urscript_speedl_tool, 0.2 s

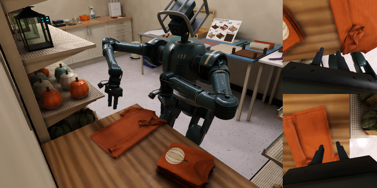R -208 623 988, -17 97 -19, -71 1 70, 39. L 87 613 863, -8 100 -2, -24 0 97, 39. Base. Camera 1551, -3 49 87, 100 6 0

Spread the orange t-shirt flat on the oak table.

speedl(in_tool([0.056, -0.001, 0.044, 0.00, 0.00, 0.00]), a=5) # right
rq_move(165) # right
speedl(in_tool([0.038, 0.060, 0.040, 0.00, -0.04, 0.62]), a=5) # left
rq_move(166) # left
set_base([0.000, 0.000, 0.00])
